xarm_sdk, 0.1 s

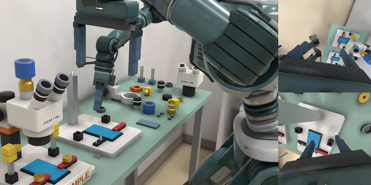R 464 -89 64, 9 25 -96, 16 -96 -24, 68. L 329 366 351, 1 -1 -100, 94 -35 1, 110. Base. Camera 175 1018 541, 12 -93 -35, -99 -15 4
right.set_servo_cartesian([464.2, -89.0, 64.4, -166.2, -7.2, 7.8])
right.set_gripper_position(526)
left.set_servo_cartesian([328.9, 366.1, 351.2, 179.5, 0.1, 69.5])
left.set_gripper_position(850)
base.move(0.0, 0.0, 0.0)

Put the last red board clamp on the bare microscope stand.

right.set_servo_cartesian([487.4, -98.4, 62.8, -165.3, -13.7, 14.9])
right.set_gripper_position(495)
